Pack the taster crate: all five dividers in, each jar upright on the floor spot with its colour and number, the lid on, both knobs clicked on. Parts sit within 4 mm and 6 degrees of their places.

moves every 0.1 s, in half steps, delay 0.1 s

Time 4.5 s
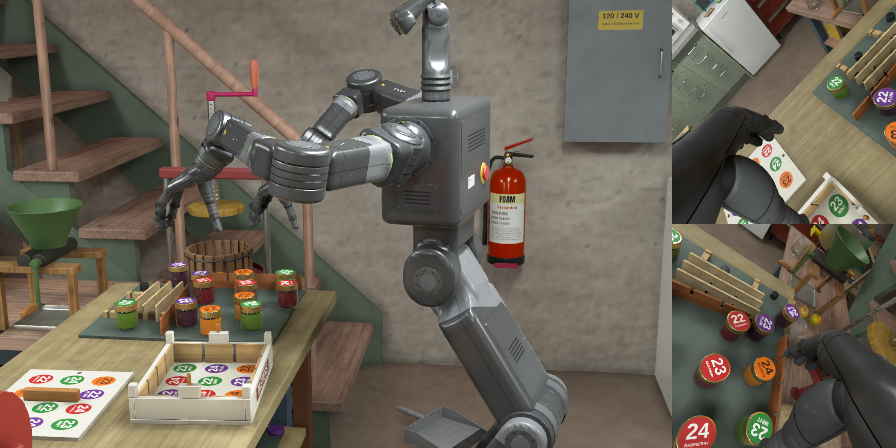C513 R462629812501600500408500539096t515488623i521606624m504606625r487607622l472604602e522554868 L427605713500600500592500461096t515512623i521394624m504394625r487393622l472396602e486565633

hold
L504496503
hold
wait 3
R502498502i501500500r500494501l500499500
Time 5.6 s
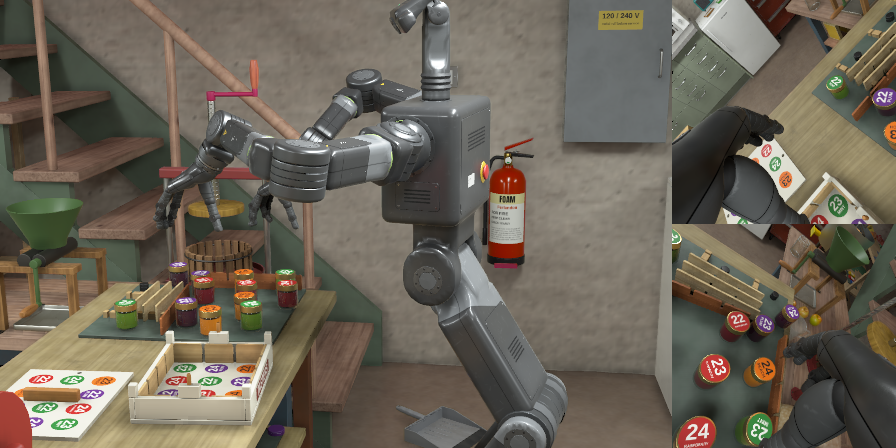C513 R462629812500600500408500539096t515488623i523605624m505606625r487557610l474571608e522554868 L427606713500600500592500461096t515512623i521394624m504394625r487393622l472396602e486564633

Rr502492471l503482460
Rl500499479
Rl501500496
Rr500501496l501501496 B500500501
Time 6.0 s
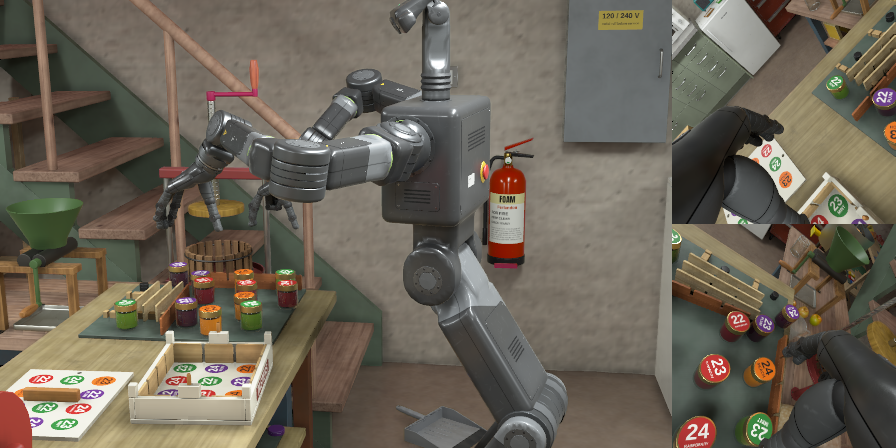C513 R462629812501600500408500539096t515488623i524605624m506606625r490539570l478538562e522554868 L427606713500600500592500461096t515512623i521394624m504394625r487393622l472396602e486564633

B499499505
Rr500500498l500500498 B498499511
Rr500500499l500500499 B498498518
B497498524
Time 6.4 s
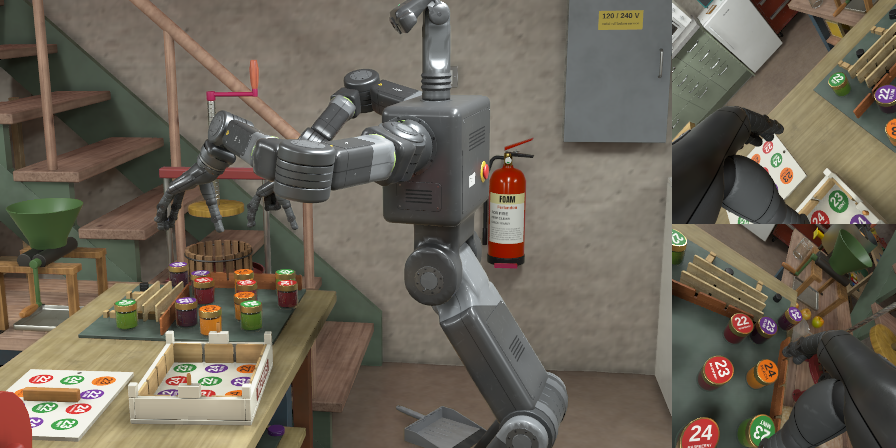C513 R461629811501600500407501537096t515488623i524605624m506606625r490540567l479539560e520554868 L428606710500600500593500463096t515512623i521394624m504394625r487393622l472396602e488564632

B496497530
B495496536
B494495541
B493495547
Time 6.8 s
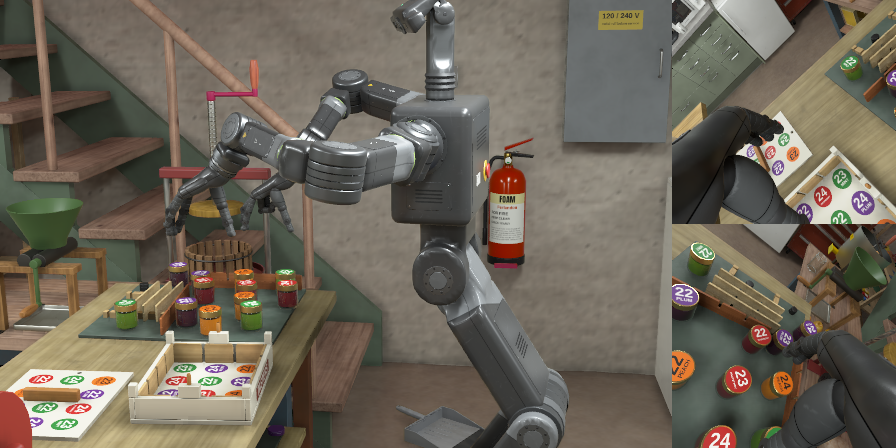C513 R458629802501600500404501528096t515488623i524605624m506606625r490540567l479539559e512554865 L435606699500600500596500472096t515512623i521394624m504394625r487393622l472396602e501564628

B493495553
B492494557
B491493561
B491492565
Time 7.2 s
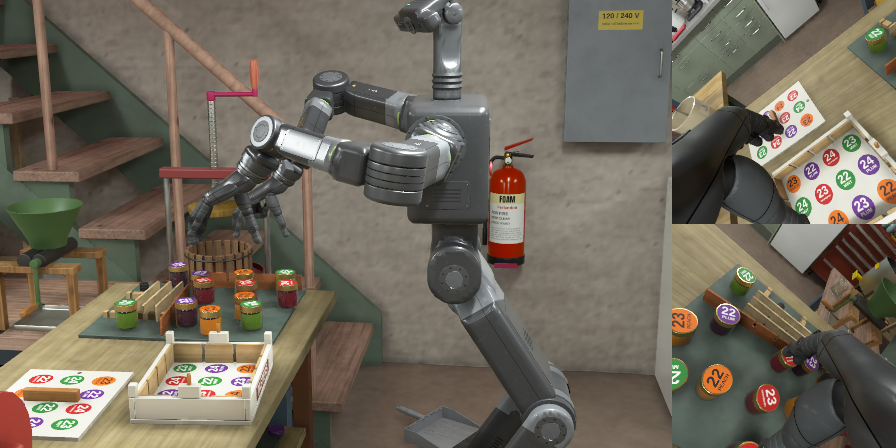C513 R456629787501600500401501512096t515488623i524605624m506606625r490540567l479539559e499554858 L450606681500600500599500488096t515512623i521394624m504394625r487393622l472396602e525564622

B491492569
B490492573
B490492576
B489491579
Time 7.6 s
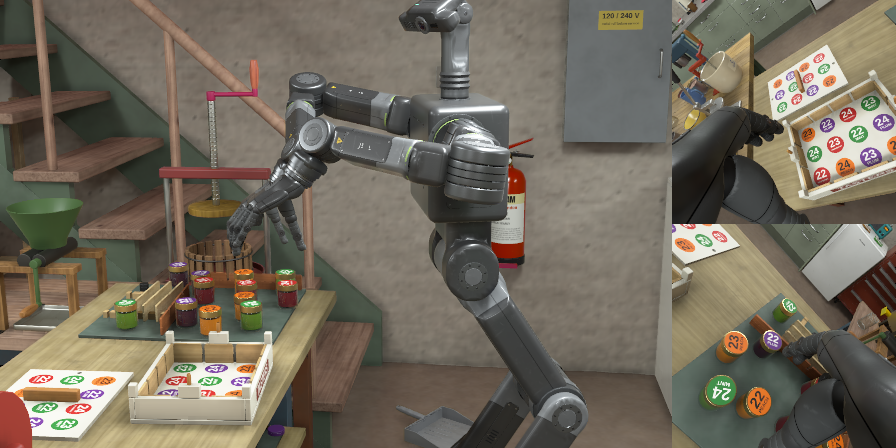C513 R456629767501600500400501491096t515488623i524605624m506606625r490540567l479539559e484554846 L473606663500600500600500510096t515512623i521394624m504394625r487393622l472396602e558564621

B489491581
B489491582
B489490584
B488490585
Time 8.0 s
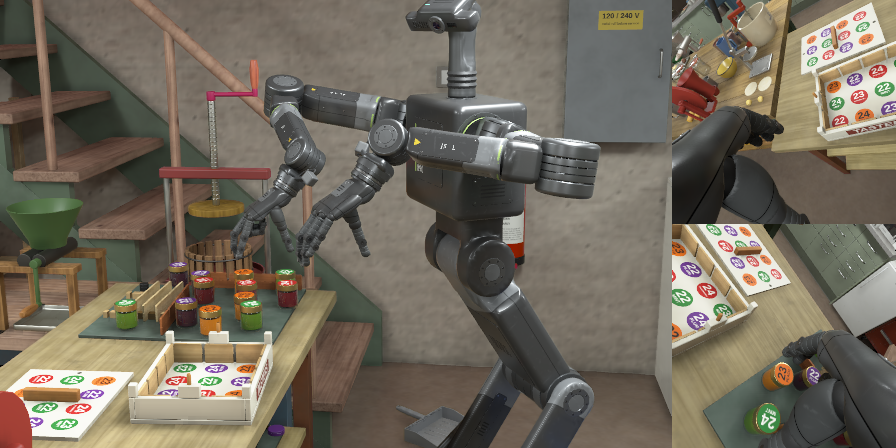C513 R461629745500600500406500467096t515488623i524605624m506606625r490540567l479539559e469554829 L503606648500600500594500534096t515512623i521394624m504394625r487393622l472396602e596564628

B488490586
B489491585
B489491583
B489491583
